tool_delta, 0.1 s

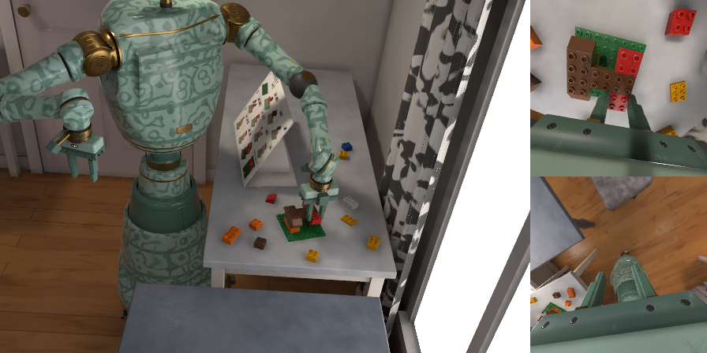R -411 955 1240, 0 100 0, -96 0 28, 45. L 246 1202 1415, 0 100 1, 96 0 29, 30. Base. Camera 1265, 4 60 80, 100 -7 0

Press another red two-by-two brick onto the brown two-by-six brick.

R500500500 L501500501501500500514 B500500500
